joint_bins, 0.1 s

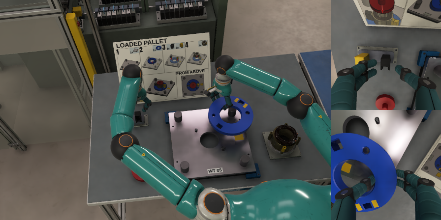R joints 124 13 -71 43 94 -98 29, 565 98 114, -1 -1 -100, 88 47 -2, 39, tips 0 -29 145, 12 27 146, -12 27 146. L joints 111 79 -84 67 -80 92 -78, 584 454 101, -1 6 -100, 0 -100 -6, 40, tips 0 29 146, 12 -28 146, -12 -28 146. Torso joints 405. Base. Camera -207 332 1233, 56 0 -83, -9 -99 -6

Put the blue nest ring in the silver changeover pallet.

130 128 124 135 134 131 158 49 128 128 128 128 128 128 128 128 128 128 128 128 128 128 128 128 81 128 128 128 128 128 128 128 128 128 128 128 128 128
